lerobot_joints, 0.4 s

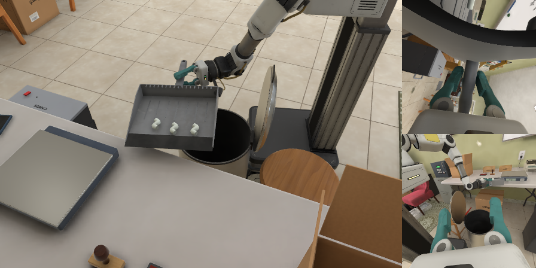R joints 43 69 36 96 -141 -76 -149, 427 -81 998, -19 98 -7, 97 20 11, 72. L joints 60 89 28 100 -25 -81 61, 497 409 856, 87 48 -7, 7 3 100, 21. Torso joints 728. Camera 334 1188 1457, 8 -68 -73, -99 -12 0
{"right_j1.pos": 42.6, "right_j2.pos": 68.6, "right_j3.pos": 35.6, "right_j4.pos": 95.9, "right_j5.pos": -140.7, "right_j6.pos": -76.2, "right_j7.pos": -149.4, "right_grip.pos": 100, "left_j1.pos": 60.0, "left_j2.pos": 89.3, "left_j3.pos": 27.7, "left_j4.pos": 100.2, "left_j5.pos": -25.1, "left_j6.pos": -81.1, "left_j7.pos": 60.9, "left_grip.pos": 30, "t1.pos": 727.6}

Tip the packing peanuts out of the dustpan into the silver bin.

{"right_j1.pos": 42.6, "right_j2.pos": 68.5, "right_j3.pos": 35.6, "right_j4.pos": 95.9, "right_j5.pos": -140.8, "right_j6.pos": -76.2, "right_j7.pos": -149.5, "right_grip.pos": 100, "left_j1.pos": 46.0, "left_j2.pos": 101.4, "left_j3.pos": 39.5, "left_j4.pos": 93.1, "left_j5.pos": -11.7, "left_j6.pos": -93.0, "left_j7.pos": 48.2, "left_grip.pos": 0, "t1.pos": 727.7}
